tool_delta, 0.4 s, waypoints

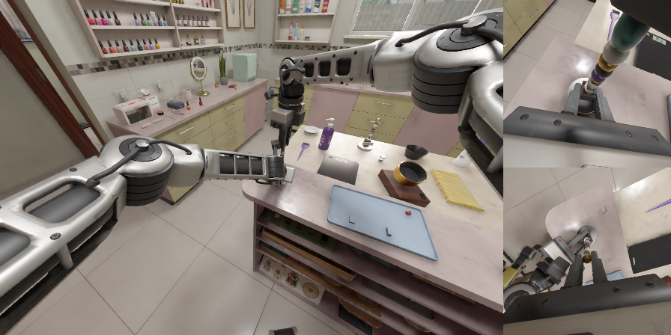R 106 288 476, 0 100 0, 63 0 78, 16. L 104 425 474, 24 70 67, 94 0 -34, 23. Base. Camera 1194, 0 64 77, 100 0 0

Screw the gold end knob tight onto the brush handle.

R500500500500500500515 L500500500500500500494 B500500500
